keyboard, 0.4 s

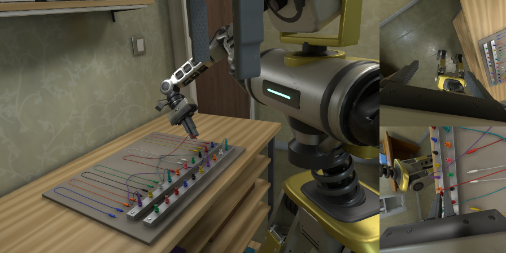R -24 401 967, 36 70 -62, -70 65 32, 6. L 27 44 308, 0 100 0, -29 0 96, 110. Base. Camera 1312, -3 36 93, 100 10 0

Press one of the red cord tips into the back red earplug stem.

R> d28 f7 w17 k15 q22 j29 x6
